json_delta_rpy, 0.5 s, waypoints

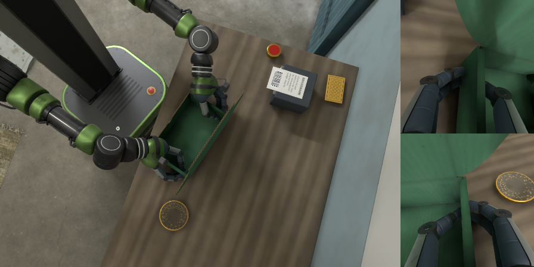R 610 -109 28, 75 3 -66, 6 -100 1, 4, tips 0 -12 143, 12 9 145, -12 8 146. L 590 111 33, 63 -18 -76, 6 -96 28, 5, tips 0 9 145, 12 -11 145, -12 -15 146. Base. Camera 710 -117 929, -14 15 -98, 78 63 -1

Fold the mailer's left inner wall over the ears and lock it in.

{"right": {"position": {"x": -1.4, "y": 0.1, "z": -5.6}, "rotation": {"roll": 0.0, "pitch": -1.1, "yaw": 0.1}, "grip": 0.00, "thumb": {"thumb_x": 0.0, "thumb_y": 16.0, "thumb_z": -7.1}, "index": {"index_x": 0.0, "index_y": -13.5, "index_z": -6.1}, "middle": {"middle_x": 0.0, "middle_y": -13.6, "middle_z": -6.0}}, "left": {"position": {"x": 4.3, "y": -2.2, "z": -9.2}, "rotation": {"roll": 17.3, "pitch": -8.3, "yaw": 0.3}, "grip": 0.00, "thumb": {"thumb_x": 0.0, "thumb_y": -16.1, "thumb_z": -8.1}, "index": {"index_x": 0.0, "index_y": 8.0, "index_z": -3.0}, "middle": {"middle_x": 0.0, "middle_y": 13.1, "middle_z": -4.6}}, "base": {"forward": 0.0, "left": 0.1, "turn_left": 0.0}}
